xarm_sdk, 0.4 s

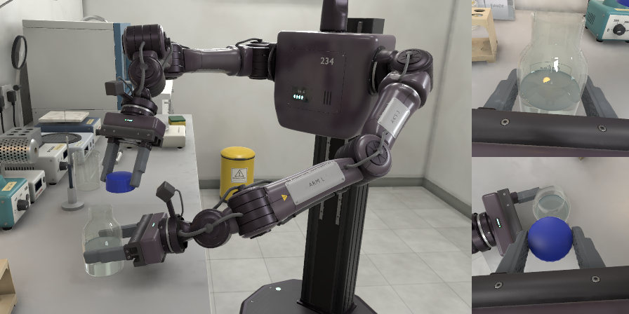R 702 -89 156, 50 20 -84, 36 -93 0, 51. L 767 -74 48, 59 -78 -21, -80 -60 0, 68. Camera 1158 529 436, -76 -58 -30, -62 79 3
right.set_servo_cartesian([702.3, -88.8, 155.7, 180.0, -32.8, 21.4])
right.set_gripper_position(392)
left.set_servo_cartesian([767.0, -73.6, 47.6, -179.1, -78.1, -53.9])
left.set_gripper_position(529)

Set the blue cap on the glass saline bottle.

right.set_servo_cartesian([716.0, -84.0, 155.7, 180.0, -32.8, 21.4])
right.set_gripper_position(320)
left.set_servo_cartesian([766.9, -73.6, 47.1, -179.3, -78.0, -53.5])
left.set_gripper_position(452)
